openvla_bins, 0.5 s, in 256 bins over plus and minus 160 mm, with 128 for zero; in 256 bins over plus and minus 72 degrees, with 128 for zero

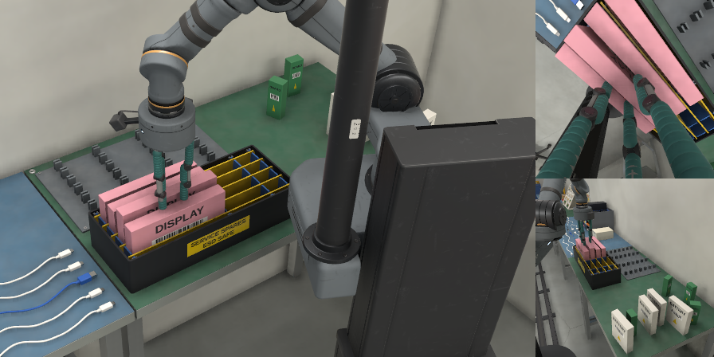R -187 29 1573, -5 77 64, -60 -54 59, 38. Base. Camera 1187, 6 -77 -64

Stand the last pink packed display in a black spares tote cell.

127 128 128 128 128 128 97 128 128 128
